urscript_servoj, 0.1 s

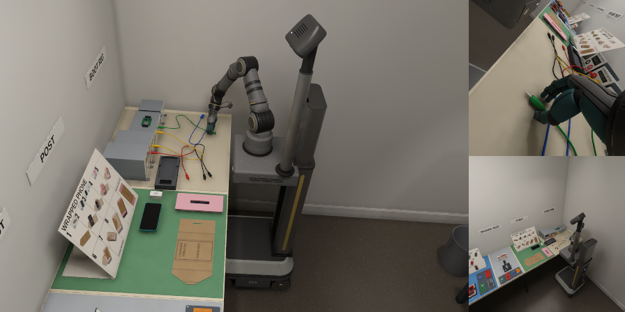R joints 66 38 10 109 27 60 -146, 292 -221 17, 0 0 -100, 35 94 0, 28, tips 12 19 104, 20 60 106, 5 60 106. Torso joints 588. Base. Camera 264 1514 1314, -5 -76 -65, -100 0 8
servoj([1.1497, 0.6552, 0.1672, 1.9095, 0.4707, 1.0455, -2.5404])
rq_move(165)
set_thumb([0.012, 0.019, 0.104])
set_index([0.020, 0.060, 0.106])
set_middle([0.005, 0.060, 0.106])
set_torso([0.588])
set_base([0.000, 0.000, 0.0000])

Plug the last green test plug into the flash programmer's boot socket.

servoj([1.1495, 0.6752, 0.1672, 1.9073, 0.4719, 1.0274, -2.5487])
set_thumb([0.012, 0.018, 0.104])
